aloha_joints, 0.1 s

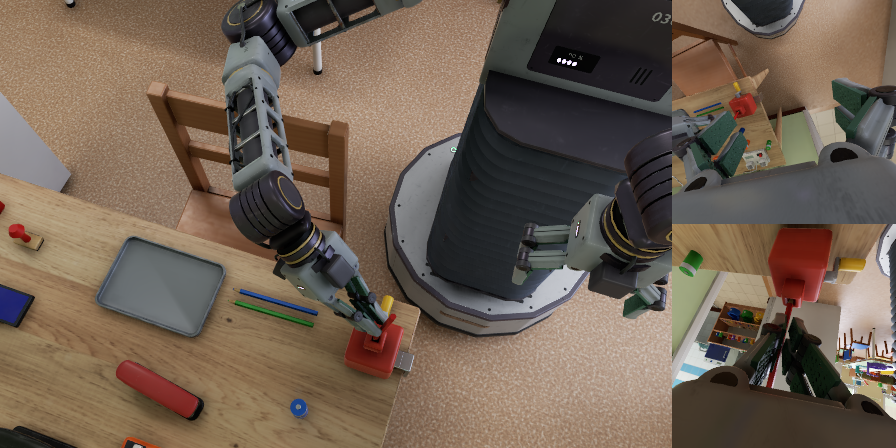R joints 30 59 -23 109 98 -70 -44, 573 -229 164, 25 70 -67, -95 31 -3, 7. L joints 126 20 -102 90 -57 92 -113, 508 -11 360, 0 0 -100, 0 100 0, 112. Torso joints 252. Camera 794 -199 987, -39 -13 -91, -32 95 0
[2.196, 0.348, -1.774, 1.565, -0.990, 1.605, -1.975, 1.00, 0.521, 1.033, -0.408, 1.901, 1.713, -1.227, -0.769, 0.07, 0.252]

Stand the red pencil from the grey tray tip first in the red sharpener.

[2.196, 0.348, -1.774, 1.565, -0.990, 1.606, -1.975, 1.00, 0.510, 1.033, -0.409, 1.900, 1.710, -1.218, -0.777, 0.00, 0.252]
